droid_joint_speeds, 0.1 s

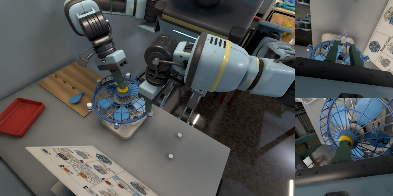R joints 127 49 -89 113 -70 66 -117, 471 -112 230, 2 51 -86, 0 -86 -51, 0. L joints 135 16 -97 96 106 -86 168, 474 20 220, 0 -1 -100, 100 -1 0, 30. Torso joints 380. Base. Camera 789 164 644, -59 -31 -75, -55 83 10

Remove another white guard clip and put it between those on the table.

[0.00, 0.00, 0.00, -0.01, 0.00, 0.00, 0.00, 1.00, -0.13, 0.02, -0.07, 0.08, -0.14, 0.11, 0.05, 0.73, 0.000, 0.000, 0.000, 0.00]
